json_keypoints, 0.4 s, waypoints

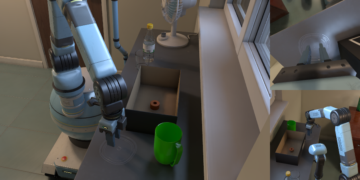R 640 412 44, 0 0 -100, -98 20 0, 30. Camera 1160 587 693, -77 -15 -62, -20 98 1
{"arm": {"points": [640.6, 411.9, 164.0, 664.9, 406.5, 44.0, 615.9, 416.7, 44.1]}}

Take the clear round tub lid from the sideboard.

{"arm": {"points": [636.5, 398.8, 158.9, 660.2, 405.5, 38.8, 612.4, 391.0, 39.0]}}
